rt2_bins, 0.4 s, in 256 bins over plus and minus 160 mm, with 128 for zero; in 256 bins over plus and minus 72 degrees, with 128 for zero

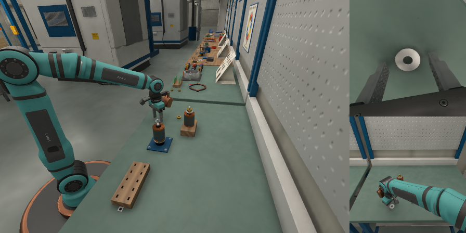R 349 457 26, 0 0 -100, -91 42 0, 60. Camera 829 -254 555, -38 76 -52, 90 43 -3

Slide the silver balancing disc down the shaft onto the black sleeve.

0 128 129 123 128 128 128 115
